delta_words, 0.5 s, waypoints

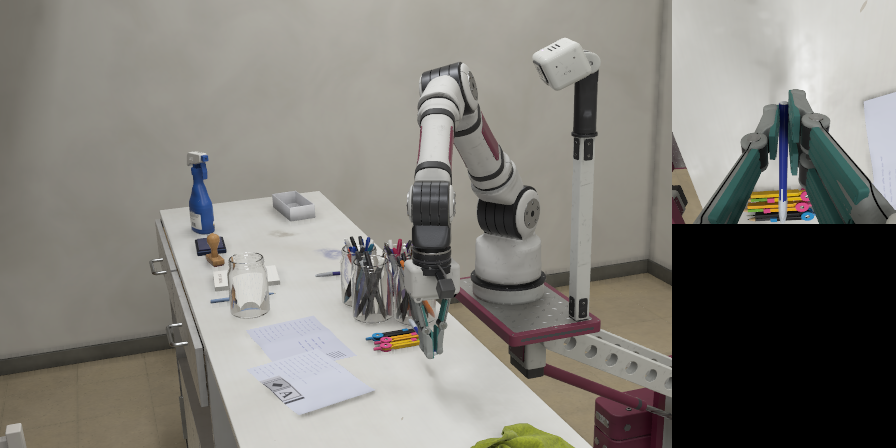R 130 646 1379, -1 100 -1, -98 -1 -20, 7. Camera 727, -1 30 96, 100 5 0

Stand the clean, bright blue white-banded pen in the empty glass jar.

R left 96 up 145 away 87 tipnear 18 cw 9 tipright 3 close 7
